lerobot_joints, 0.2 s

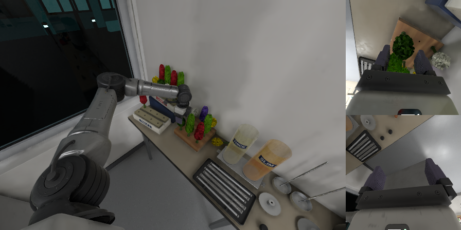R joints 114 38 -98 90 -71 97 -128, 550 -204 401, 0 0 -100, 0 -100 0, 94. L joints 97 78 -110 97 90 -77 143, 455 524 156, 0 0 -100, 82 57 0, 59. Torso joints 325. Base. Head 66 45. Camera 193 74 697, 29 64 -71, 91 -41 0
{"right_j1.pos": 113.9, "right_j2.pos": 38.0, "right_j3.pos": -98.1, "right_j4.pos": 90.5, "right_j5.pos": -71.2, "right_j6.pos": 96.7, "right_j7.pos": -127.7, "right_grip.pos": 100, "left_j1.pos": 97.0, "left_j2.pos": 78.2, "left_j3.pos": -110.3, "left_j4.pos": 96.9, "left_j5.pos": 89.9, "left_j6.pos": -76.7, "left_j7.pos": 143.0, "left_grip.pos": 62, "t1.pos": 324.8, "forward.pos": 0.0, "left.pos": 0.0, "turn_left.pos": 0.0, "pan.pos": 65.7, "tilt.pos": 45.0}

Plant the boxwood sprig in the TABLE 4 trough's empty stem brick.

{"right_j1.pos": 113.9, "right_j2.pos": 38.0, "right_j3.pos": -98.1, "right_j4.pos": 90.5, "right_j5.pos": -71.2, "right_j6.pos": 96.6, "right_j7.pos": -127.7, "right_grip.pos": 100, "left_j1.pos": 93.8, "left_j2.pos": 77.5, "left_j3.pos": -111.0, "left_j4.pos": 96.0, "left_j5.pos": 89.1, "left_j6.pos": -72.9, "left_j7.pos": 143.0, "left_grip.pos": 62, "t1.pos": 324.8, "forward.pos": 0.0, "left.pos": 0.1, "turn_left.pos": 0.0, "pan.pos": 65.7, "tilt.pos": 45.0}
